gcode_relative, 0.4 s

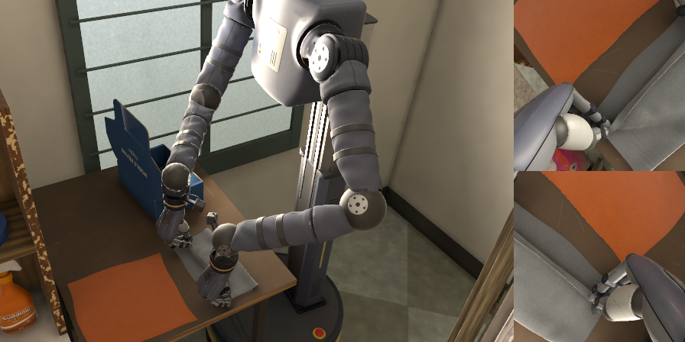R 387 108 27, -50 -9 -86, 82 28 -51, 0, tips 13 47 123, 22 48 125, 3 50 126, -13 47 122, -28 49 109. L 356 305 27, -52 -4 -86, -86 8 51, 0, tips 14 -42 124, 21 -51 126, 4 -49 125, -13 -47 122, -28 -49 110. Base. Camera 711 1093 1086, -37 -70 -61, -90 42 7

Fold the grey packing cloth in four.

T1 G91 G1 X0.0 Y0.0 Z0.0 A0.0 B0.0 C0.0 S12.5
T1 M100 (thumb) -4.0 -40.4 14.2
T1 M100 (index) 2.9 33.8 9.9
T1 M100 (middle) -0.7 24.5 4.7
T1 M100 (ring) -1.0 17.1 0.0
T1 M100 (little) -1.1 16.8 1.3
T2 G91 G1 X0.0 Y0.0 Z0.0 A0.0 B0.0 C0.0 S13.8
T2 M100 (thumb) -3.0 43.6 14.2
T2 M100 (index) 1.5 -29.5 8.6
T2 M100 (middle) -1.0 -27.0 5.5
T2 M100 (ring) -1.0 -18.4 1.3
T2 M100 (little) -1.2 -22.4 1.0
